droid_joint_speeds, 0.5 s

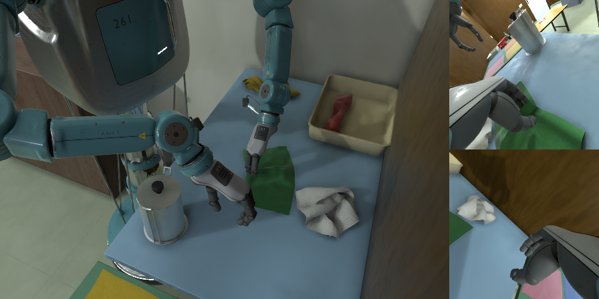R joints 65 40 -84 94 39 -54 52, 531 -160 992, 0 0 -100, 97 25 0, 41, tips 15 19 124, 21 75 125, 4 75 125. L joints 60 32 -109 76 -78 15 135, 412 108 827, 1 -3 -100, -32 95 -3, 27, tips 15 -26 124, 21 -68 125, 4 -68 125. Torso joints 457. Base. Camera 791 -495 1582, -45 55 -70, 77 63 0

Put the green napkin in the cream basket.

[0.00, 0.00, 0.00, 0.00, 0.00, 0.00, 0.00, 0.57, 0.000, 0.000, 0.000, 0.000, 0.000, 0.000, 0.000, 0.000, 0.000, 0.17, 0.09, -0.11, 0.20, -0.11, -0.03, 0.25, 0.61, 0.000, 0.008, 0.000, 0.000, -0.008, 0.000, 0.000, -0.008, 0.000, 0.000, 0.000, 0.000, 0.000]
